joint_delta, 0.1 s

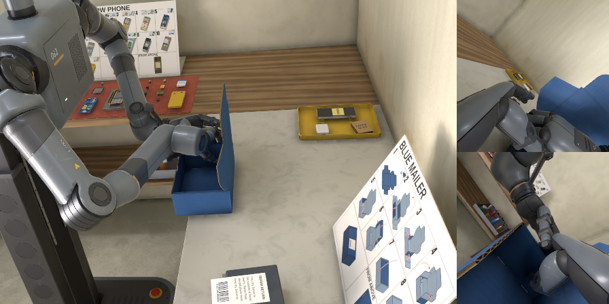R joints 32 31 -71 107 44 -31 -28, 422 131 839, 29 29 -91, -13 96 26, 15, tips 15 34 122, 25 65 124, 6 66 123, -14 68 120. L joints -3 63 -62 128 107 62 19, 416 161 897, 74 -67 -8, -67 -74 1, 96, tips 17 13 122, 29 -102 125, 6 -107 125, -18 -107 121. Torso joints 716. Base. Camera 660 -1117 1686, -13 82 -55, 99 9 -10

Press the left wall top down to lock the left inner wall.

R502498498495503503497485t504524490i499481494m500490497r500497499 L500499500500500500500500t500500500i500497500m500500500r500500500 B500500500
